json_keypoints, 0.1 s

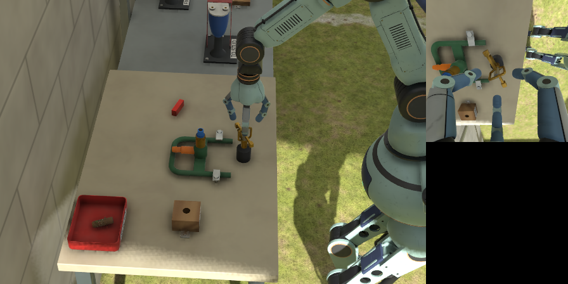R 418 36 990, 0 1 -100, -90 44 0, 63, tips 0 -40 146, 34 20 146, -34 20 147. Base. Camera 310 1494 2265, 10 -73 -68, -99 -15 1
{"arm": {"points": [418.2, 35.4, 1110.2, 455.6, 17.9, 990.1, 380.7, 54.3, 990.3], "thumb": [0.0, -39.9, 146.4], "index": [34.1, 19.6, 146.2], "middle": [-34.3, 20.1, 146.7]}, "base": [0.0, 0.0, 0.000]}

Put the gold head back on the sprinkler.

{"arm": {"points": [418.6, 34.5, 1084.6, 455.9, 16.9, 964.5, 380.9, 53.4, 964.8], "thumb": [0.0, -39.9, 146.1], "index": [34.2, 19.7, 146.2], "middle": [-34.4, 20.3, 146.6]}, "base": [-0.2, -0.1, 0.000]}
